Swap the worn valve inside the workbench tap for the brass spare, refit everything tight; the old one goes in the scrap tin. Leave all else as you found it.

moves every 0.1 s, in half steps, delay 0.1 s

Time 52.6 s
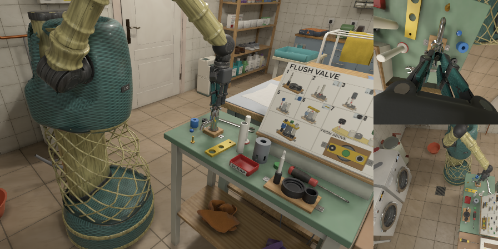C529 R538605501500600500433500575017e454469465

hold
hold
R498502501
hold
hold
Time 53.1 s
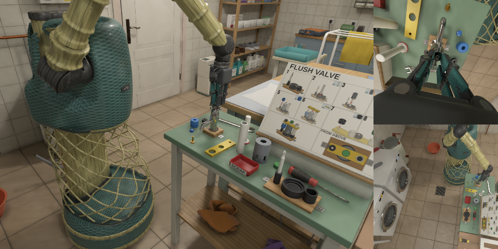C529 R538605501500600500433500574017e455469465

hold
R500500500500500500490
hold
hold
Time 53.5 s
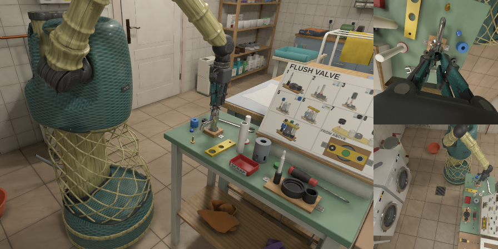C529 R538606501500600500433500574012e455469465

R499500503501500502497
hold
hold
R497500504500482500500
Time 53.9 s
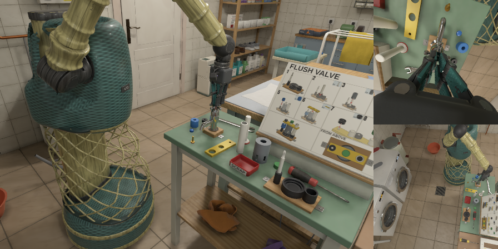C529 R538606501500600500433500574008e455469465

R496500502500458500500
R493500504502428499500
R491500505502402499500e509528421
R488500504501392502500e510536416
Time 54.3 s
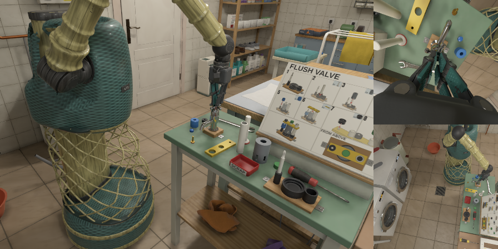C529 R537606502500600500414500551008e456472458

R489500501501390502500e510542411
R490500498501390502500
R489500497502390499500
R490500494502390499500
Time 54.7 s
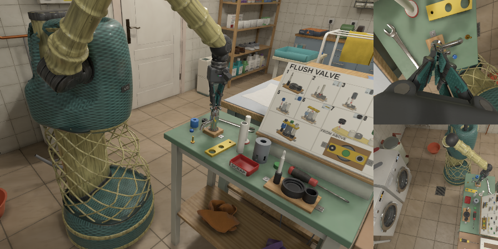C529 R535605502500600499404500471008e458480440

R492500493501390502500
R495500491501390502500
R497500490501390502500
R499500489500390500500
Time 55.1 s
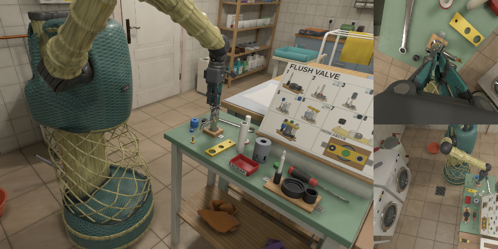C529 R533605500500600500457500410008e460492423

R502500490500392500500
R503500489503394501500
R506500490503394501500
R507500492500394500500
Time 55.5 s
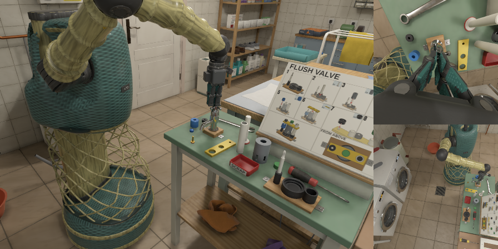C529 R533605498500600500527499404008e462504411

R508500494500396500500
R509500495500396500500
R510500497502394499500
R511500499500396500500
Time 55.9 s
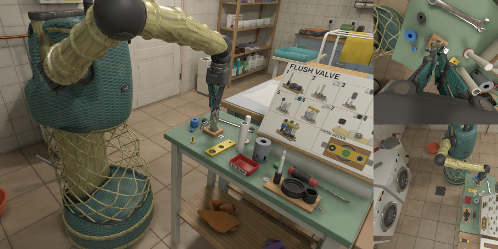C529 R534605496500600500587500451008e464515405

R510500502500396500500
R511500503500396500500
R510500506502396499500
R508500507502394499500
